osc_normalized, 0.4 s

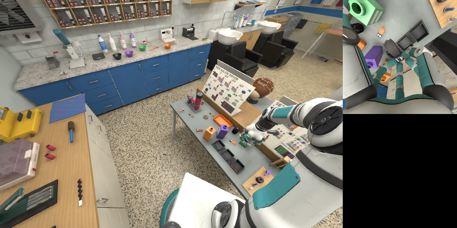R 533 -79 225, -1 0 -100, -76 65 1, 93, tips 0 -119 127, 17 -3 143, 13 18 146, -14 18 146, -17 -4 143. Base. Head 25 50. Camera 12 219 904, 58 27 -77, 42 -91 0

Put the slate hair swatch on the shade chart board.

[-0.001, -0.001, 0.001, 0.002, -0.009, -0.014, -0.18, 0.000, 0.000, 0.000, 0.000, 0.000, 0.000, 0.000, 0.000, 0.000, 0.000, 0.000, 0.000, 0.000, 0.000, 0.000, -0.212, -0.250, 0.000, 0.000, 0.000]
